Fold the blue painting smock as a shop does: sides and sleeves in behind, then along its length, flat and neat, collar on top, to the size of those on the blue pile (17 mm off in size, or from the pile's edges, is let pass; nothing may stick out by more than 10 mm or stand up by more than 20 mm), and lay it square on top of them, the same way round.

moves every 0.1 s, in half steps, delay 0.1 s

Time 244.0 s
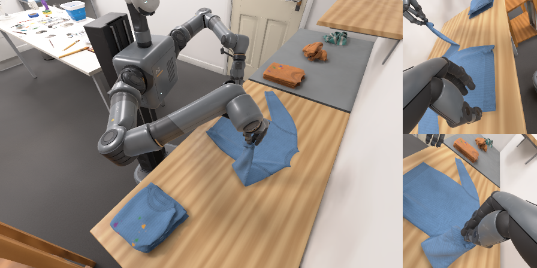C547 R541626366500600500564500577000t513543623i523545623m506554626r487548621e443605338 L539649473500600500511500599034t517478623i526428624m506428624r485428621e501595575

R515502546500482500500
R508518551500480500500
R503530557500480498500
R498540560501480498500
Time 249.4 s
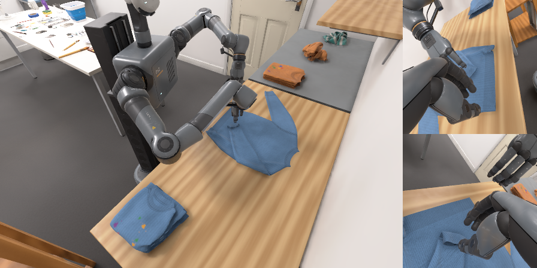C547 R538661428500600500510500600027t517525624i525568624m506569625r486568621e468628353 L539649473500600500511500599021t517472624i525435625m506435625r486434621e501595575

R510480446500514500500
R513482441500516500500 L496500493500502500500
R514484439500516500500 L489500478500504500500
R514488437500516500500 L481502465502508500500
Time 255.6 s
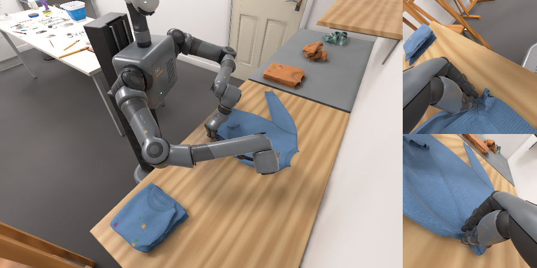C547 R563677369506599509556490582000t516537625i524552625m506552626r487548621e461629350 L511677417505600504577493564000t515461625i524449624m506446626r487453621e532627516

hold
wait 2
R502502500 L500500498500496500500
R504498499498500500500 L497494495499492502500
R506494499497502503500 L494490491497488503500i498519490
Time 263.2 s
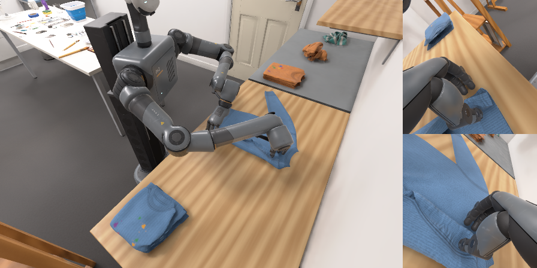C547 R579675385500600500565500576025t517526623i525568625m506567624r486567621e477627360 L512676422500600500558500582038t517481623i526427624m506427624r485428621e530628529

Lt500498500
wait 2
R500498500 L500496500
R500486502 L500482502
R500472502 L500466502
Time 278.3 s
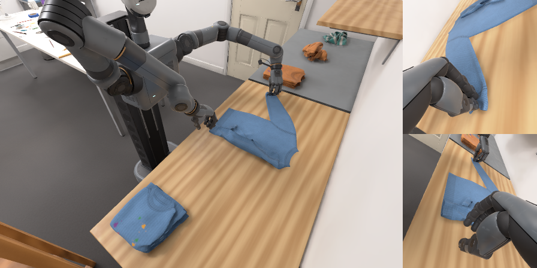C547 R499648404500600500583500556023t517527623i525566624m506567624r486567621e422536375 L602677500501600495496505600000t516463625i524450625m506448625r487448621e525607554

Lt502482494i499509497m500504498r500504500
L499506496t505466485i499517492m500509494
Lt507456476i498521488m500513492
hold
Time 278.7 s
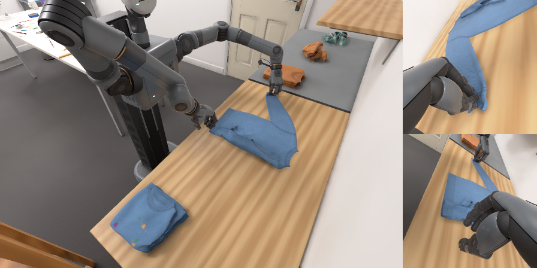C547 R499649404500600500583500556023t517527623i525566624m506567624r486567621e422536375 L602677499501600495496505600000t515460624i523454623m506448625r487452621e525607554

Lt507459478
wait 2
L497490488504504501500
L496474476506506501500
L496460466506508501500
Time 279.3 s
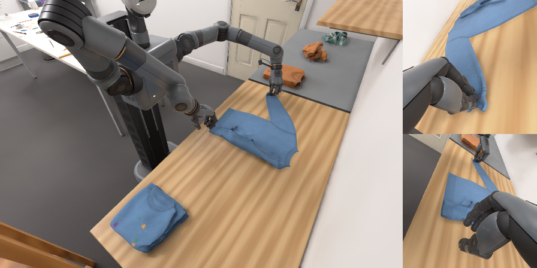C547 R499649404500600500583500556023t517527623i525566624m506567624r486567621e422536375 L602676498500600496497504600000t515460624i523454623m506447626r487452621e525606554

L495452460506512501500
L494450456504514499500
L495450454502514500500
L496452450500516500500
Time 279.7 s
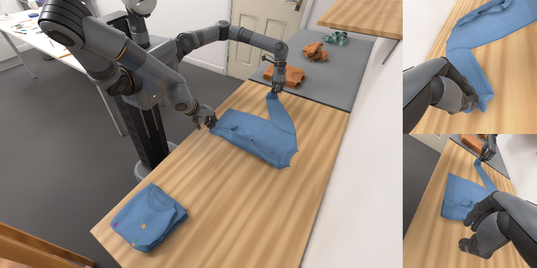C547 R499648404500600500583500556023t517527623i525566624m506567624r486567621e422536375 L601665489500600500507500600000t515460624i523454623m506447626r487452621e528605551

L496454448498516500500
L496456450500514500500
L494460450500514500500
L495468454500512500500
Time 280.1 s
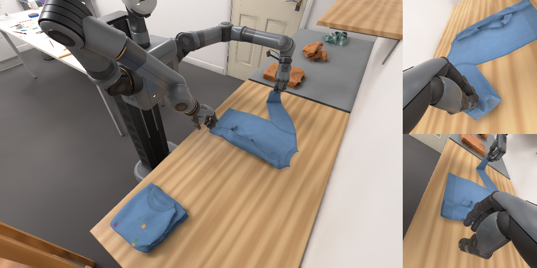C547 R499649404500600500583500556023t517527623i525566624m506567624r486567621e422536375 L600656479500600500517500599000t515460624i523454623m506447626r487452621e531605546

L497474464500510500500e515496478
L499486480
L499496494
hold
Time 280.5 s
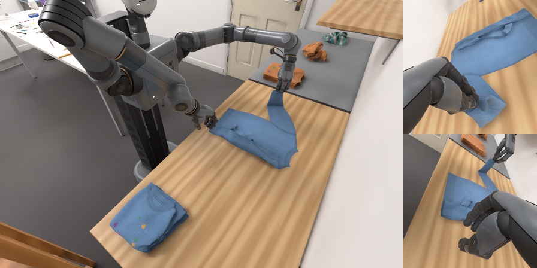C547 R499649403500600500583500556023t517527623i525566624m506567624r486567621e422536375 L599651471500600500524500597000t515460624i523454623m506447626r487452621e535605541

hold
L500500500
hold
hold
L502480481500504500500
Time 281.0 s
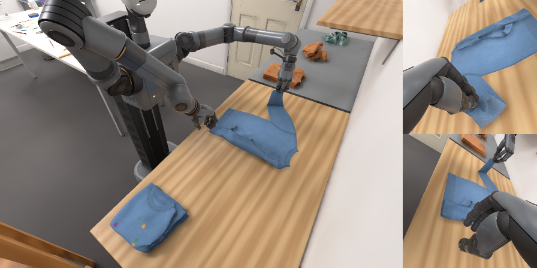C547 R499649404500600500583500556023t517527623i525566624m506567624r486567621e422536375 L599651471500600500524500597000t515460624i523454623m506447626r487452621e535605542

L502460465500510500500
L499450453500512500500
L498450449500514500500
L496450450500514500500
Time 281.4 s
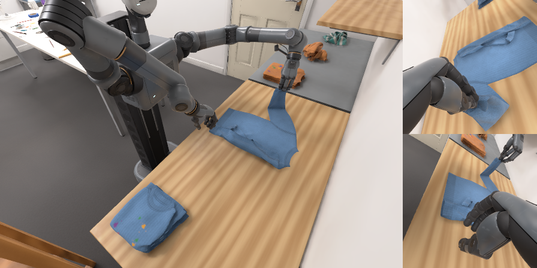C547 R499649404500600500583500556023t517527623i525566624m506567624r486567621e422536375 L599642463500600500531500595000t515460624i523454623m506447626r487452621e538605536

L494454450500514500500
L493458452500516500500
L491462453500518500500
L486468452500518500500
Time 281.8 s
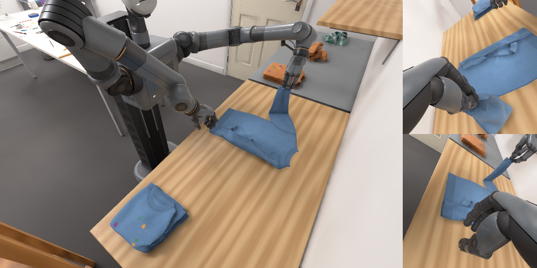C547 R499649404500600500583500556023t517527623i525566624m506567624r486567621e422536375 L598631451500600500544500590000t515459624i523454623m506447626r487452621e543603522

L486476452500518500500
L486486458500520500500e510486454
L482494461500522500500
L470508468500524500500
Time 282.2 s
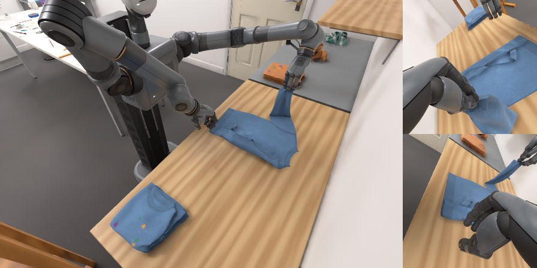C547 R499649404500600500583500556023t517527623i525566624m506567624r486567621e422536375 L595628442500600500556500583000t515459624i523454623m506447626r487452621e545601514

L457522475500524500500
L443536485500524500500t508460478
L430546490498526500500
L423552496498526500500
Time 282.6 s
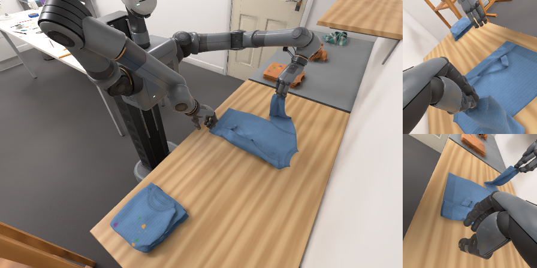C547 R499649404500600500583500556023t517527623i525566624m506567624r486567621e422536375 L582635437500600500573500569000t514459624i523454623m506446626r487452621e544605515

L419554497500526500500
L423552496500526502500
L429550494500524502500e494518518
L433548494500522502500
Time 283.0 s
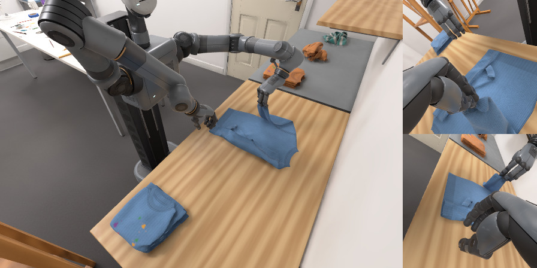C547 R499649404500600500583500556023t517527623i525566624m506567624r486567621e422536375 L567646436500600500583500555000t514459624i523454623m506446626r487452621e543610519

L437544493499520502500
L440542492498518500500
L445542493500516500500
L447542494500516500500
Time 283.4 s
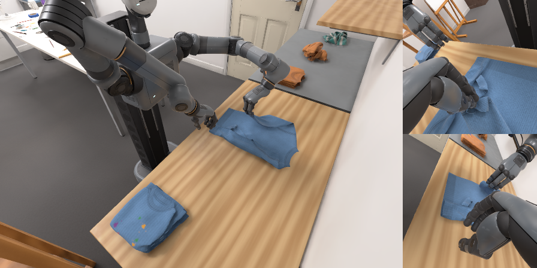C547 R499649404500600500583500556023t517527623i525566624m506567624r486567621e422536375 L553656434500600500591500542000t514458624i523454623m506446626r487452621e542614522

L448540496500516500500
L452538495500516502500
L454536497500514502500i498519489
L458534496500514500500
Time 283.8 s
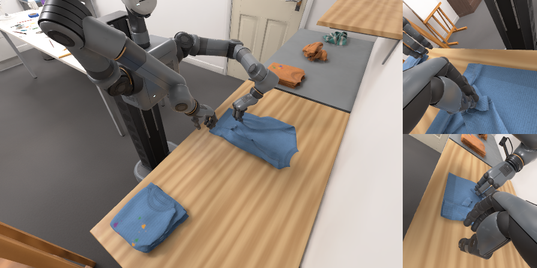C547 R499649404500600500583500556023t517527623i525566624m506567624r486567621e422536375 L541666433500600500595500530000t514458624i523454623m506446626r487452621e541620521

L460532497498512500500e499510494
L465530498498510500500
L471524499500510500500
L481514498
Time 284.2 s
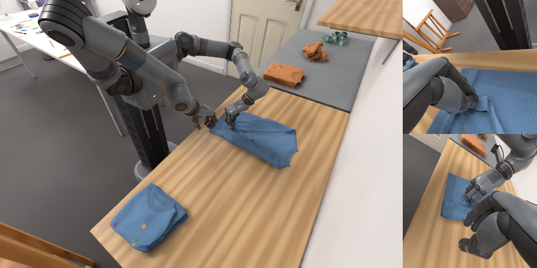C547 R499649404500600500583500556023t517527623i525566624m506567624r486567621e422536375 L533672433500600500598500521000t513458624i523454623m506446627r487452621e541622520

hold
hold
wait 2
Rt500502500i500499500r500499500 L494502499t508465482i499516492m500513493r500498500
Rt500508498i500496499m500498499 L485502499t505484493i500499500m500503496r499492500
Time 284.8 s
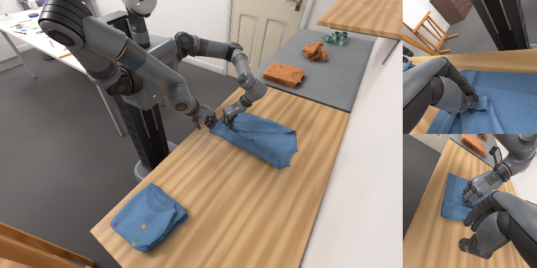C547 R499649404500600500583500556023t517527623i525566624m506567624r486567621e422536375 L532673432500600500598500521000t513458624i523454623m506446627r487452621e541623520

Rt500503500i500499500m500499500 L481502498t503508499i501486501m500489499r499484500
Rt500508498i500496499m500497499 L484502500t503518500i502481501m500487499r498481501
Rt500496501i500502501m500500501 L484502500t503520500m500487499r499488500
L484502500t501512500i501489500m500494499r499494500
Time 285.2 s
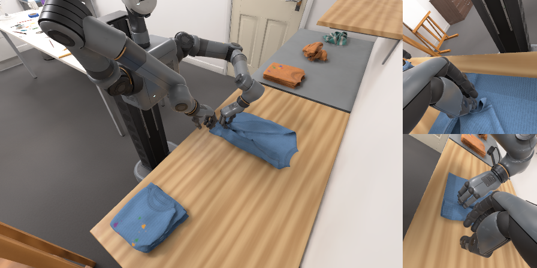C547 R499649404500600500583500556016t517532623i525564624m506565624r486566621e422536375 L529674432500600500598500521007t516464623i524443624m506437625r486438621e541623520

L483502498t500503500
L485498497m500501500
L490486500
L496472501500498500500
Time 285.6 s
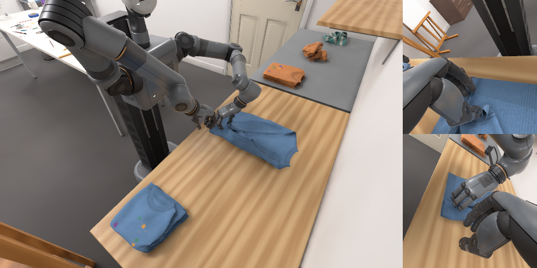C547 R499649404500600500583500556021t517528623i525566625m506565625r486566621e422536375 L525673432500600500598500521027t517475623i525432624m506432624r486432621e540623521

L499464502500496500500
L500464502500494500500
L503470503500492500500
L507474502500488500500
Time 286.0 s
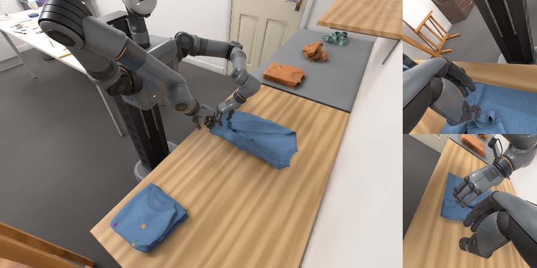C547 R499649404500600500583500556021t517528623i525566625m506565625r486566621e422536375 L525666432500600500597500524026t517475623i525432624m506432624r486432621e541620522

L517476502500486500500
L528476504500484500500
L538478503500484500500
R502500501 L546480503500482500500
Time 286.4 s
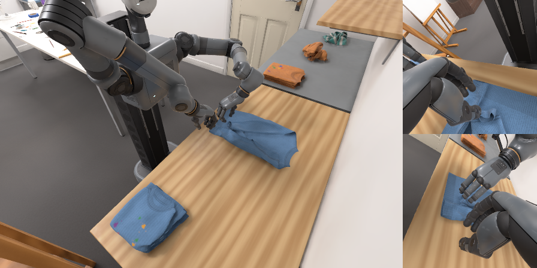C547 R499649404500600500583500556021t517528623i525566625m506565625r486566621e422536375 L528661433500600500594500533026t517475623i525432624m506432624r486432621e541618525

R513500511500498500500 L556478501500482500500e501482506
R524500523500494500500 L562480502500482500500e502482501
R532502531500492500500 L568484502500482500500e502488500
R535504535500492500500 L572488501500480500500e503492495
